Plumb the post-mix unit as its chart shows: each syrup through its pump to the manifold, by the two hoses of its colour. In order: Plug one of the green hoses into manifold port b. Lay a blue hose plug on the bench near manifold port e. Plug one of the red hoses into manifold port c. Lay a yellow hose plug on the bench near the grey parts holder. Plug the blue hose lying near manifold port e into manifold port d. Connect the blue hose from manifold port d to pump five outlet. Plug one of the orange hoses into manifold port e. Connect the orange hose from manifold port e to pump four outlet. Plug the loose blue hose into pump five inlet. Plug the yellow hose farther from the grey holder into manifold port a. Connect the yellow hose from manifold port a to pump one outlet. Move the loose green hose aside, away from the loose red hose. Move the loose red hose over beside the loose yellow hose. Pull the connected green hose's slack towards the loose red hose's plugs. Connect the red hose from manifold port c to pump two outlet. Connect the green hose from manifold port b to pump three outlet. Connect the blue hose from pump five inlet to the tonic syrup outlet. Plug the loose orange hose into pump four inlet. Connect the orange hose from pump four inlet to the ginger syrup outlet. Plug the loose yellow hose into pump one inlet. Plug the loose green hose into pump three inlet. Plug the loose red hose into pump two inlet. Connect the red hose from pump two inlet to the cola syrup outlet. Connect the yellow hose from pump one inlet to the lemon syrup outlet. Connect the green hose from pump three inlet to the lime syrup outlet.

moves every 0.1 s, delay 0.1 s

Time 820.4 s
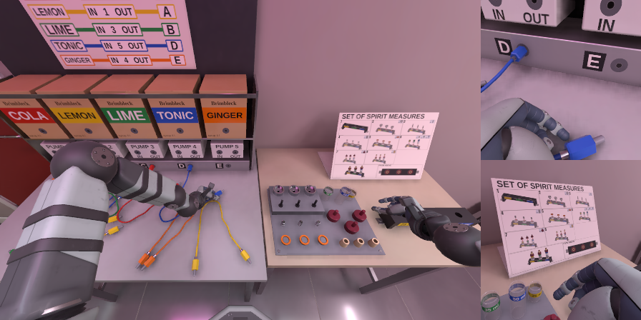C544 R601614320463577553582500557017t512519604i513560606m505537562r492534556e621593222 L472658358565570529560477424015t512481604i514443604m506463563r491466556e428558307 E500545

Lt500498500i498498501
Lt500495500i499502501
Li499502501
Lt500495500i499503500
Lt500496500i500504500
Lt500499500i499500500
Lt501488496i501511496m500500498r500500499
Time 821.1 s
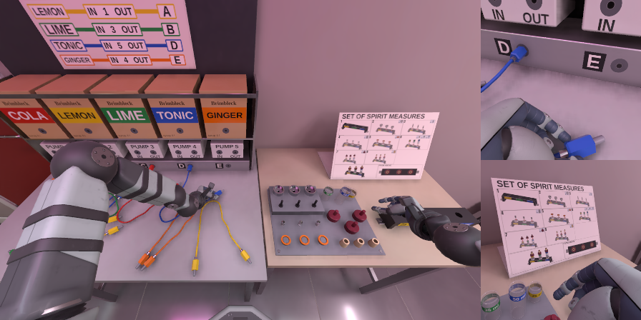C544 R601614320463577553582500557017t512519604i513560606m505537562r492534556e621593222 L472658358565570530560477424009t513476605i513446605m506463563r491466556e428558307 E500545

Lt503476490i504522490m500500497r500500497
L500502497t504469485i505528485
L499497497m500500497
L499490498r500500498
L499482500501497500500t503474488i505525488m500500497r500500498
